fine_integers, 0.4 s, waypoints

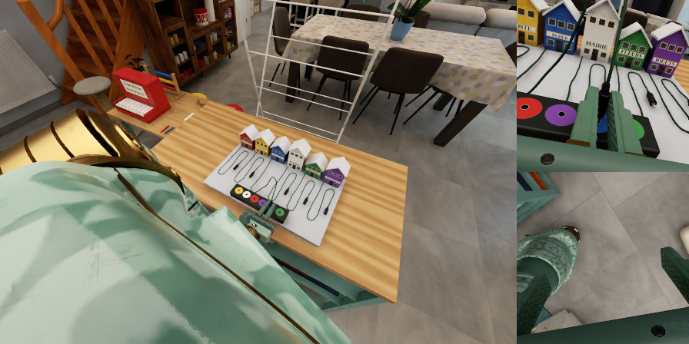R 336 -500 444, 0 0 -100, 0 -100 0, 110. L 339 274 76, 96 27 -10, 28 -96 1, 11. Base. Head 48 52. Camera 84 56 698, 41 46 -79, 74 -67 0
33572,-50009,44436,31415,6,-41,11000,33909,27429,7625,-21795,-3211,-19811,1050,0,0,0,8364,9089

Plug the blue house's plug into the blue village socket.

33576,-50000,44433,31415,7,-44,11000,33948,27504,6164,-21847,-3232,-19762,12,4,-6,-1,8334,9084
